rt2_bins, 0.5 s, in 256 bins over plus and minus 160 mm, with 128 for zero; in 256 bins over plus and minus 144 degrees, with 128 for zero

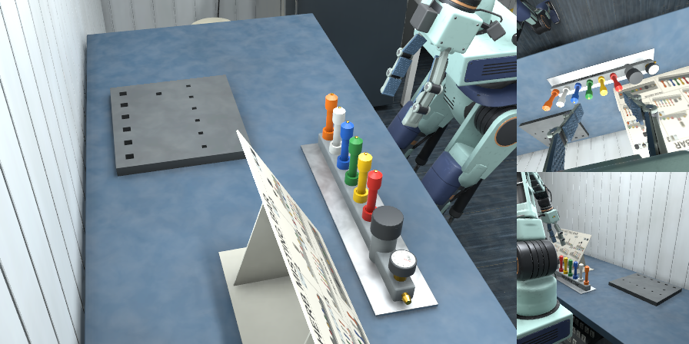R 375 454 250, 36 1 -93, 0 100 1, 90. Base. Camera 794 1314 834, -15 -77 -62, -98 20 -1

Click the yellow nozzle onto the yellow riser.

1 128 128 128 128 128 128 89 128 128 128
